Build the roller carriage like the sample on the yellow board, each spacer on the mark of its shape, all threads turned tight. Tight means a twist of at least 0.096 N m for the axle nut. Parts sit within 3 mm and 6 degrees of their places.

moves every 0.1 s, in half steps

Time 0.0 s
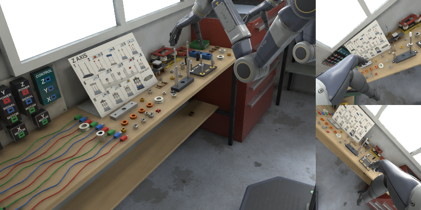C531 R605602582500600500412500547096t515488623i521606624m504606625r487607622l472604602e648614535 L521594532500600500588500453096t515512623i521394624m504394625r487393622l472396602e571601476

R501498498 L501498498
Lm500502500
Li498500500m500519499r500511501l500502501
Li496500500m500544485r500542494l502524507
Li495500500m501555462r502564467l506554496
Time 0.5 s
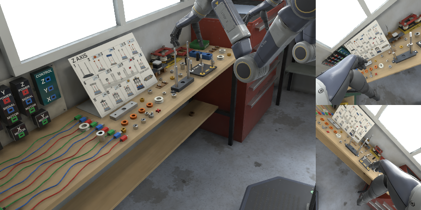C531 R605602582500600500412501547096t515488623i521606624m504606625r487607622l472604602e648614535 L521594532500600500588500453086t515512623i518395624m504427618r487422620l473410608e571601476

Lm502541456r503551448l507561468
Li498500500m502518469l505539455
Lm501504487r501504479l501511465
Lm500501493l500499483
Lr500500495
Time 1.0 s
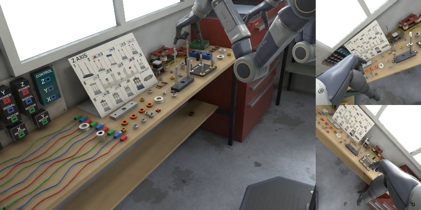C531 R605602582500600500412500547096t515488623i521606624m504606625r487607622l472604602e648614535 L521594532500600500588500453072t515512623i516395624m506456576r490461570l478461562e571601476

Rm500498500 Ll501500497
Ri498500500m500481499r500489501l500498501
Ri496500500m500456485r500458494l502476507 Lr500499499
Ri495500500m502445462r502437467l506446496
Rm502458456r503449447l507439468
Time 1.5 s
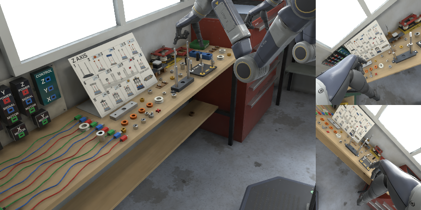C531 R605602582500600500412500547076t515488623i517605624m505553600r488551603l476563606e648614535 L521594532500600500588500453072t515512623i516395624m506457575r490460566l479461560e571601476

Ri498500500m502482469r502476456l505461455
Rr501496479l501489465
Rm500499494l500501483
Rm500500495r500500498
Rr500501496l501500497 B503498499
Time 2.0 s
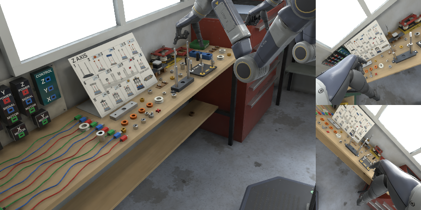C531 R605602582500600500412500547072t515488623i516605624m506544575r490539569l478539561e648614535 L521594532500600500588500453072t515512623i516395624m506457575r490460566l479461560e571601476

B511494496
Rr500500498 B521488491
R497504505r500500499 B530482487
B539477484
B546473482
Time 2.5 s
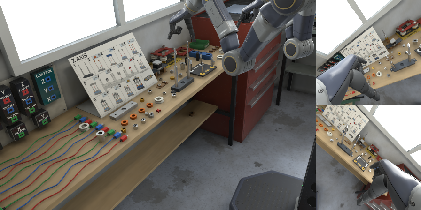C531 R600602598500600500414500551072t515488623i516605624m506544574r490540566l479539560e642614548 L514594552500600500586500449072t515512623i516395624m506457575r490460566l479461560e563601492

B550470480
B552468479
B553468478
B551470478
R504498497 B547472480
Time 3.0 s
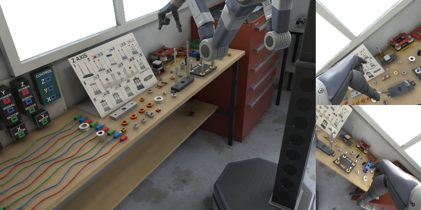C531 R593603632500600499418501558072t515488623i516605624m506544574r490540566l479539560e631614576 L503594593500600500582500442072t515512623i516395624m506457575r490460566l479461560e547601528

B542475483
L504498493 B536479486
B527484489
B517490493
B507496497
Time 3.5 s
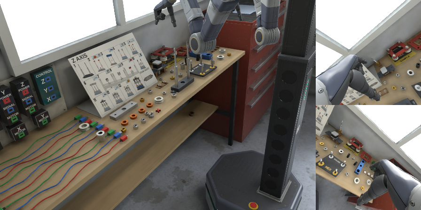C531 R590603650500600499421501561072t515488623i516605624m506544574r490540566l479539560e625614595 L499594614500600499579499439072t515512623i516394624m506457575r490460566l479461560e539601550

hold
hold
hold
hold
hold
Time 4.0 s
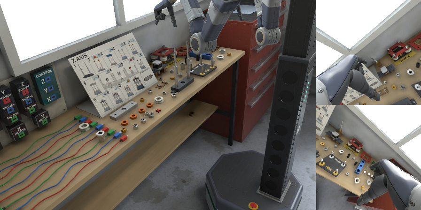C531 R591602648500600500421501561072t515488623i516605624m506544574r490540566l479539560e625614595 L499594613500600500579500439072t515512623i516394624m506457575r490460566l479461560e539601550

hold
hold
hold
hold
hold
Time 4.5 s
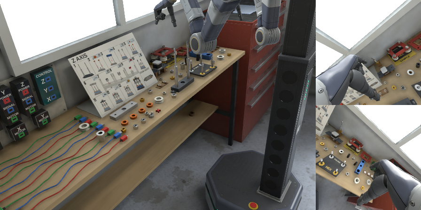C531 R591602648500600500421500561072t515488623i516605624m506544574r490540566l479539560e625614595 L499594613500600500579500439072t515512623i516394624m506457575r490460566l479461560e539601550

R500508500e499510502 L500508500e500508500
R500524500e499524502 L501524498e500524500
R502534496e499536502 L501534498e499536502
R502534496e496538503 L501532498e499536502
R501522498e496526504 L501522498e499524502
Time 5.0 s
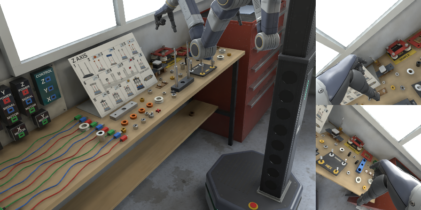C531 R591610649500600499421501561072t515488623i516605624m506544574r490540566l479539560e625621595 L499602613500600500579500439072t515512623i516394624m506457575r490460566l479461560e539608550

hold
hold
L502498496
R502500496
hold
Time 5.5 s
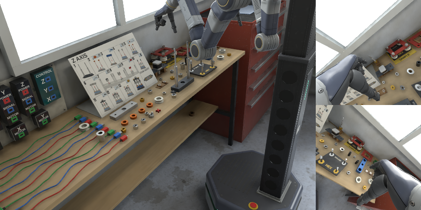C531 R591610649500600500421501561072t515488623i516605624m506544574r490540566l479539560e625622595 L499602613500600500579500439072t515512623i516394624m506457575r490460566l479461560e539609550

R493498501t500506502i500494502 L496504491t500494502i500506502
R471492508496502503500t500512501i500489501 L488514474504496497500t500488501i500511501
R450498515493504505500i500488501 L480528456506492496500i500512501
R432520524492504507500t500511500i500489500 L467546441507488495500t500489500i500511500
R423544528491502509500t500511500i500488500 L462558429508486493500t500489500i500512500
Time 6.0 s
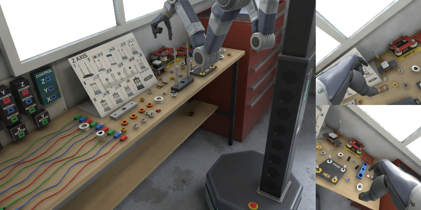C531 R578613653496600494422501563050t515502624i516590625m506544574r490540566l479539560e621622600 L493610603504600504583499444050t515498624i516410625m506457575r490460566l479461560e542613543

R425560529490500511500t500512500i500488500 L461564422510486494500t500488500i500512500
R428570531490500511500t500512500i500490500 L461566422512486495500t500488500i500511500
R430574532490500511500t500509500i500493500m500500499r500500499l500500499 L461566422512486495500t500493500m500500499r500500499l500500499
R430576532491500509500t500499500i500499500m501500500r500500499 L461568422509486496500t500501500i500501500r500500499
R430578532491500509500t500500499i500497500 L460568424509486496500t500498500i500501500r499500500
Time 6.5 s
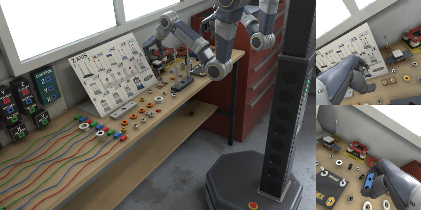C531 R557633662488598483422501562032t515514625i516578626m506544574r490540566l479539559e621622600 L482629582508599515590500456033t515487625i516422626m506456574r490460566l479461559e552621524

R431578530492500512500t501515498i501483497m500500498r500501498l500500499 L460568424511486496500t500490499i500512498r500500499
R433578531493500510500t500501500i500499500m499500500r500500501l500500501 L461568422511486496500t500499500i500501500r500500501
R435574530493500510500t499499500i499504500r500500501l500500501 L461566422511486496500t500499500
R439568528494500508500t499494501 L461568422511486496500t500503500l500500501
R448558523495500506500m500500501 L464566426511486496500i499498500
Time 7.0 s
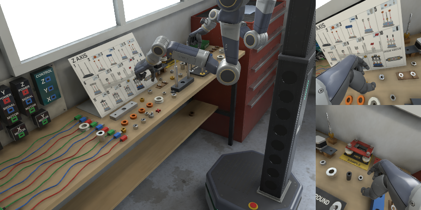C531 R538653670481595475421501562029t515516624i515577625m506544574r490540566l479539560e614621605 L471648561509596526595500468029t515483624i516423626m506457574r490460566l479461560e561622516

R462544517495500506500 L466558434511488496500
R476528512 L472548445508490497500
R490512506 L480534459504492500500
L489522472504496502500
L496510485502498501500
